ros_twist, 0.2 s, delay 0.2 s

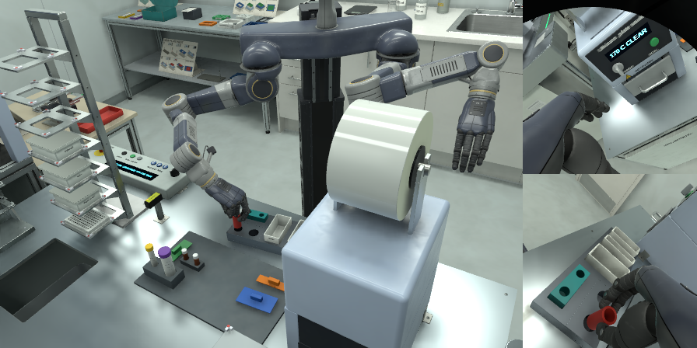R 369 -324 87, -1 2 -100, 33 94 2, 16, tips 15 30 124, 24 61 125, 6 61 125, -10 43 56, -22 42 51. L 462 269 305, 0 0 -100, -87 50 0, 96, tips 15 12 123, 21 -106 124, 4 -106 125, -13 -107 122, -28 -104 102. Base. Camera 1340 -207 898, -82 -2 -57, 3 100 -8

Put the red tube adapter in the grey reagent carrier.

right_twist: {linear: {x: 0.003, y: 0.000, z: -0.004}, angular: {x: 0.00, y: 0.00, z: 0.00}}
right_gripper: {position: 0.001}
right_thumb: {thumb_x: 0.000, thumb_y: 0.000, thumb_z: 0.000}
right_index: {index_x: 0.000, index_y: 0.000, index_z: 0.000}
right_middle: {middle_x: 0.000, middle_y: 0.000, middle_z: 0.000}
right_ring: {ring_x: 0.000, ring_y: 0.000, ring_z: 0.000}
right_little: {little_x: 0.000, little_y: 0.000, little_z: 0.000}
left_twist: {linear: {x: 0.000, y: 0.000, z: 0.000}, angular: {x: 0.00, y: 0.00, z: 0.00}}
left_gripper: {position: 0.096}
left_thumb: {thumb_x: 0.000, thumb_y: 0.000, thumb_z: 0.000}
left_index: {index_x: 0.000, index_y: 0.000, index_z: 0.000}
left_middle: {middle_x: 0.000, middle_y: 0.000, middle_z: 0.000}
left_ring: {ring_x: 0.000, ring_y: 0.000, ring_z: 0.000}
left_little: {little_x: 0.000, little_y: 0.000, little_z: 0.000}
cmd_vel: {linear: {x: 0.000, y: 0.000}, angular: {z: 0.00}}
